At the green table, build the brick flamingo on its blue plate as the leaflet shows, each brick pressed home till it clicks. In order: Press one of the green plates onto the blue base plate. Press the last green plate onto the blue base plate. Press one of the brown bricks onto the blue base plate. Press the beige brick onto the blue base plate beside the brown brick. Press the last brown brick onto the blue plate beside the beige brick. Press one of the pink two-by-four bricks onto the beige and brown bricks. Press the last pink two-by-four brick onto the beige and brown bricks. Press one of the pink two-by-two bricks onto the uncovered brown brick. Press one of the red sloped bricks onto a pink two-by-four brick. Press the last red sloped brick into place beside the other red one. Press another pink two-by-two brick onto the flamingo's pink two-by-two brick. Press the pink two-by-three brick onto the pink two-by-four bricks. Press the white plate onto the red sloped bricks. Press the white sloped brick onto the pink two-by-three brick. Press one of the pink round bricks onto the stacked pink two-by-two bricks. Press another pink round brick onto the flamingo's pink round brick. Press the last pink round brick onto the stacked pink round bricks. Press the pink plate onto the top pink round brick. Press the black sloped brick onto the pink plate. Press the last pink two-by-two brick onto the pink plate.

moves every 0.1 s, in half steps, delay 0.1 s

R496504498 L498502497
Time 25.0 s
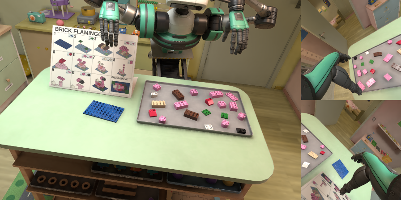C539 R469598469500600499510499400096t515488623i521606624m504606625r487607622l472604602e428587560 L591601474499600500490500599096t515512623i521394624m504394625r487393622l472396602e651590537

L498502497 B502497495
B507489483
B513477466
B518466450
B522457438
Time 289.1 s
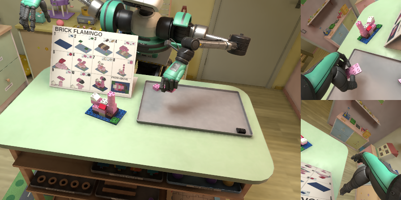C539 R385598490500600499471499404096t515488623i521606624m504606625r487607622l472604602e384586590 L523647448501600500561500579017t517477608i517435609m507455563r490457556l478458551e613616502

L377470460499484503500e404468399
L376476461498484501500e391466409
L376484461500484500500e385468422
L374494462500482500500e382470436
L376500461498482501500
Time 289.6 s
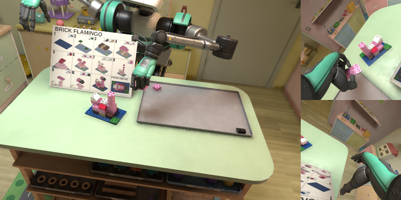C539 R385598490500600499471499404096t515488623i521606624m504606625r487607622l472604602e384586590 L491640438500600501548499587017t516477608i517435609m507455563r490457556l478458551e584608479

L381506462498484501500
L403512467498488501500
L429518475498492501500
L465516484
L489510493500498500500
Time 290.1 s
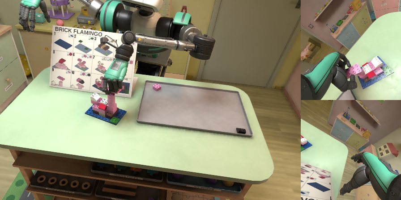C539 R385598490500600499471499404096t515488623i521606624m504606625r487607622l472604602e384586590 L469642431500600500540500592017t516477608i517435609m507455563r490457556l478458551e561607473

hold
hold
hold
Lt498494495
hold
L501504497
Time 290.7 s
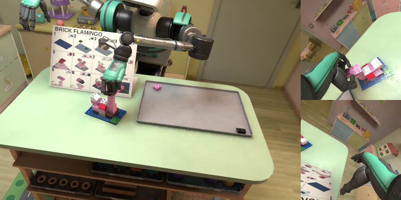C539 R385598490500600499471499404096t515488623i521606624m504606625r487607622l472604602e384586590 L469642431500600500539500592017t516477608i517435609m507455563r490457556l478458551e561607473

L501504497501500502500
L500504496505500511500
L500504496508500521500
L502504496511500526500
L504504495511500526500e535512504
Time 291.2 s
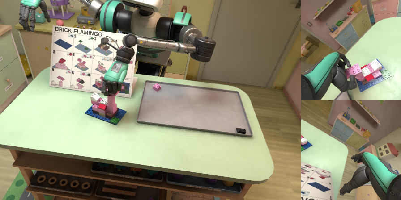C539 R385598490500600499471499404096t515488623i521606624m504606625r487607622l472604602e384586590 L469643431489599504539500592017t516477608i517435609m507455563r490457556l478458551e565611473

L502508496508500516500
L499514498504500507500
L497516499
L499516498
hold
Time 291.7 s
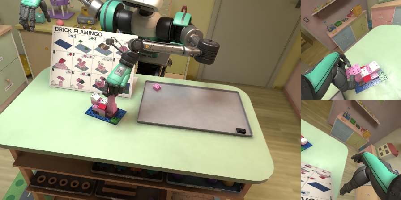C539 R385598491500600499471499404096t515488623i521606624m504606625r487607622l472604602e384586590 L469644431481598508539500592017t516476607i517434609m507455563r490457556l478458551e569612474

hold
L500512496
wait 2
L500504496
L500500496
L499498498500496500500
L500500500500492500500
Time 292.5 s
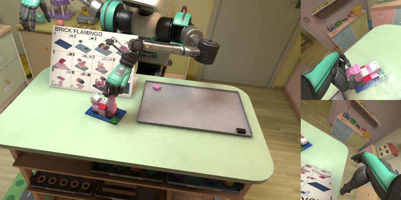C539 R385599490500600499471499404096t515488623i521606624m504606625r487607622l472604602e384586590 L469644431481598508539500592016t516476607i517434609m507455563r490457556l478458551e568612473

L500506500
L499512498
hold
L499510498
hold
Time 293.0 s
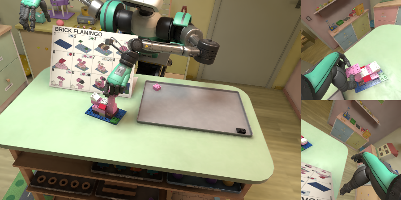C539 R385598491500600499471499404096t515488623i521606624m504606625r487607622l472604602e384586590 L469644431480598507536500593016t515476607i517434609m507455563r490457556l478458551e568612474

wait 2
L499504498
L499500498
L497498499500498500500
L497500499
L497506499500498500500
L499512498
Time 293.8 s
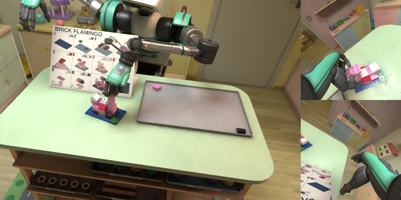C539 R385598490500600499471499404096t515488623i521606624m504606625r487607622l472604602e384586590 L468644431481598507535500594016t515476607i517434609m507455563r490457556l478458551e568612473

L501512497
hold
L501508497
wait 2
L501506497t499498499i501507497
L501502497t500500501i500501500
L502502499t500501500i500499500
L501500502t500502500i500498500
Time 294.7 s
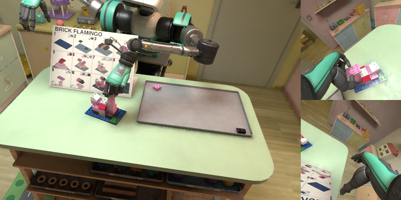C539 R385598490500600499471499404096t515488623i521606624m504606625r487607622l472604602e384586590 L468644431481598507535500594017t515476608i517434609m507455563r490457556l478458551e568612473

L501488502t500503499i500497500
L500474500500496500500t500503500i500496500m500500501
L499466498500472500500t500503499i499494499m500501505r500502504l500502504
L499470498500446500500t500501500m500500506r500501504l500501503e468458501
L498482501500432500500t501500499m500500506r500502507l501502505
